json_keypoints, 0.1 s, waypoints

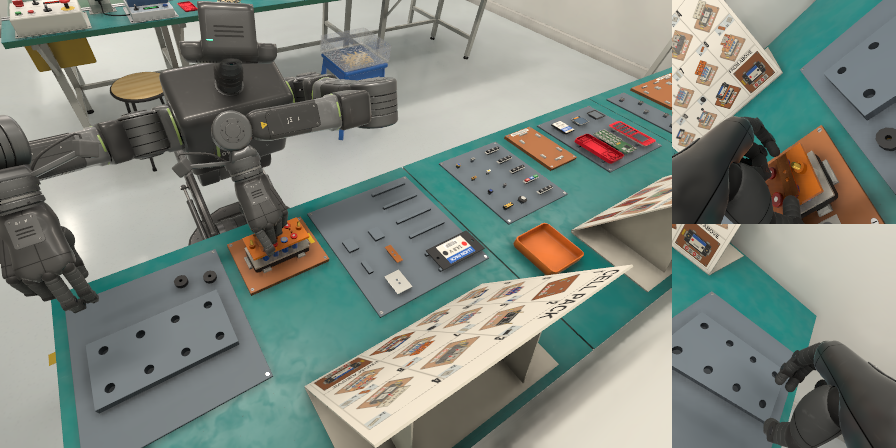R 524 -382 146, 1 0 -100, 100 0 1, 38, tips 15 20 125, 24 74 125, 6 73 125, -10 40 66, -21 39 59. L 505 -92 58, 1 3 -100, -100 -2 -1, 30, tips 16 -16 107, 16 -78 107, 6 -44 69, -10 -40 60, -22 -40 55. Base. Camera 960 -217 639, -55 37 -75, 50 86 5
{"right": {"points": [523.6, -381.8, 266.2, 495.1, -381.9, 146.0, 553.3, -381.6, 146.3], "thumb": [14.8, 20.3, 124.5], "index": [23.6, 73.6, 125.3], "middle": [6.3, 73.4, 125.0], "ring": [-9.9, 39.9, 66.4], "little": [-21.5, 39.1, 59.4]}, "left": {"points": [503.5, -95.4, 178.3, 479.6, -92.4, 58.1, 529.5, -91.4, 58.6], "thumb": [16.4, -16.0, 107.3], "index": [16.3, -78.1, 107.5], "middle": [6.4, -43.8, 69.4], "ring": [-10.1, -40.2, 60.1], "little": [-21.6, -39.8, 54.6]}, "base": [0.0, 0.0, 0.000]}

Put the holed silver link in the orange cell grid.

{"right": {"points": [523.1, -381.4, 266.8, 494.8, -381.6, 146.7, 552.7, -381.3, 147.0], "thumb": [15.0, 20.5, 124.0], "index": [23.6, 73.0, 125.1], "middle": [6.0, 73.1, 125.1], "ring": [-9.9, 40.0, 65.5], "little": [-21.3, 39.1, 59.2]}, "left": {"points": [505.5, -91.9, 193.7, 481.4, -89.7, 73.6, 531.0, -88.7, 73.9], "thumb": [16.3, -15.9, 107.2], "index": [15.6, -78.1, 107.5], "middle": [6.4, -43.8, 72.0], "ring": [-10.2, -40.2, 64.5], "little": [-20.8, -39.4, 55.3]}, "base": [0.1, -0.1, 0.000]}
